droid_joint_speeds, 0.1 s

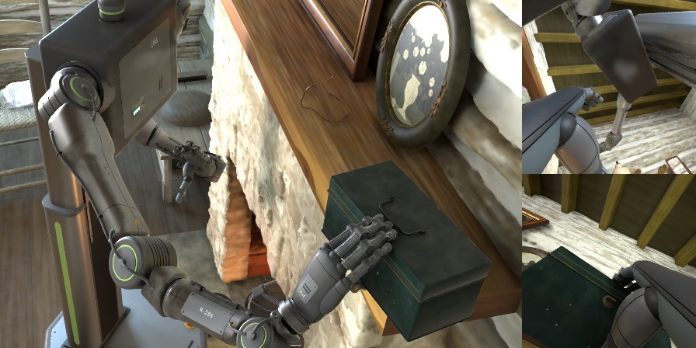R joints 53 46 41 -23 65 88, 825 -469 1495, 65 76 0, 0 1 100, 114, tips 19 -27 141, 26 126 146, 5 125 150, -14 125 145, -33 121 124. L joints -27 0 93 -55 110 77, 167 78 1017, 0 -100 0, 0 0 -100, 114, tips 18 36 134, 25 -146 133, 5 -147 134, -15 -147 130, -35 -143 106. Torso joints 932. Camera 917 -1396 2388, -25 74 -63, 93 37 7

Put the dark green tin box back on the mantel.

[-0.03, 0.00, 0.07, 0.01, -0.04, 0.01, 0.00, 0.000, 0.000, 0.000, 0.000, 0.000, 0.000, 0.000, 0.000, 0.000, 0.000, 0.000, 0.000, 0.000, 0.000, 0.000, 0.00, 0.00, 0.00, 0.00, 0.00, 0.00, 0.00, 0.000, 0.000, 0.000, 0.000, 0.000, 0.000, 0.000, 0.000, 0.000, 0.000, 0.000, 0.000, 0.000, 0.000, 0.000, 0.001]
